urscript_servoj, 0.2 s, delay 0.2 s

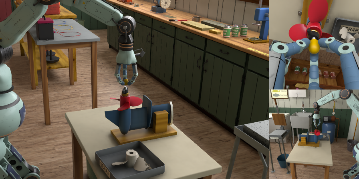R joints 19 31 79 3 63 76, 534 -186 286, 1 0 -100, -12 -99 -1, 17, tips 0 -17 147, 15 9 147, -14 8 146. Torso joints 283. Base. Camera 217 -1551 796, 24 90 -36, 97 -24 3
servoj([0.3379, 0.5442, 1.3755, 0.0553, 1.0961, 1.3261])
rq_move(224)
set_thumb([0.000, -0.017, 0.147])
set_index([0.015, 0.009, 0.147])
set_middle([-0.014, 0.008, 0.146])
set_torso([0.283])
set_base([0.000, 0.000, 0.0000])

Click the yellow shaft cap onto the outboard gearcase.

servoj([0.3364, 0.5479, 1.3872, 0.0551, 1.0803, 1.3269])
rq_move(252)
set_thumb([0.000, -0.009, 0.143])
set_index([0.006, 0.001, 0.142])
set_middle([-0.007, 0.004, 0.142])
set_base([0.000, 0.000, -0.0003])
